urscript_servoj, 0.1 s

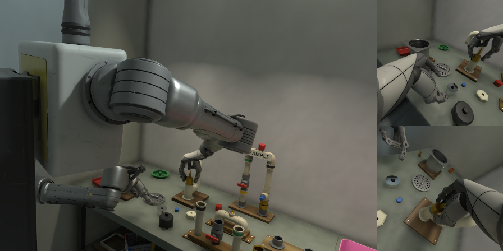R joints 71 11 -78 64 101 -52 -58, 614 155 110, 7 0 -100, -37 93 -3, 33, tips 14 26 134, 26 75 136, 7 75 136, -11 46 61. L joints -17 16 -55 117 -56 -84 137, 388 139 89, 63 -23 -74, -34 -94 0, 33, tips 13 -17 134, 16 -84 135, 6 -47 80, -11 -44 71. Torso joints 859. Base. Camera -202 -706 633, 65 72 -23, 75 -65 9
servoj([1.2382, 0.1875, -1.3642, 1.1241, 1.7586, -0.9067, -1.0060]) # right
rq_move(173) # right
set_thumb([0.014, 0.026, 0.134]) # right
set_index([0.026, 0.075, 0.136]) # right
set_middle([0.007, 0.075, 0.136]) # right
set_ring([-0.011, 0.046, 0.061]) # right
servoj([-0.2886, 0.2810, -0.9552, 2.0480, -0.9850, -1.4703, 2.3852]) # left
rq_move(174) # left
set_thumb([0.013, -0.017, 0.134]) # left
set_index([0.016, -0.084, 0.135]) # left
set_middle([0.006, -0.047, 0.080]) # left
set_ring([-0.011, -0.044, 0.071]) # left
set_torso([0.859])
set_base([0.000, 0.000, 0.0000])

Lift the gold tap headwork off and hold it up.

servoj([1.2333, 0.2885, -1.5038, 1.3535, 1.4501, -0.6276, -0.3689]) # right
rq_move(168) # right
set_thumb([0.015, 0.024, 0.134]) # right
set_index([0.026, 0.076, 0.136]) # right
set_middle([0.007, 0.076, 0.136]) # right
set_ring([-0.011, 0.045, 0.067]) # right
rq_move(175) # left
set_thumb([0.013, -0.016, 0.134]) # left
set_middle([0.006, -0.047, 0.079]) # left
set_ring([-0.011, -0.043, 0.070]) # left
set_base([0.000, 0.000, 0.0001])
